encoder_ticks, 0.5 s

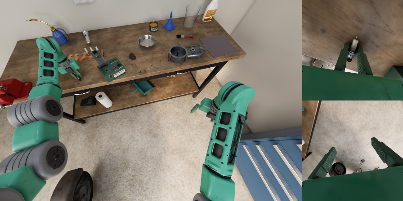R joints -8 -1 73 37 125 141 134, 525 -161 949, 0 0 -100, 0 -100 0, 104. L joints 46 38 42 13 143 114 -30, 444 701 898, 0 0 -100, 81 -59 0, 23. Torso joints 295. Camera 254 26 1496, 38 18 -91, 44 -90 0
1955,2038,2879,2471,3475,3649,3568,104,2575,2480,2527,2193,3671,3340,1711,23,295

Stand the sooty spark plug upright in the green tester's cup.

1955,2038,2883,2467,3476,3649,3568,104,2573,2468,2550,2204,3655,3366,1699,0,294
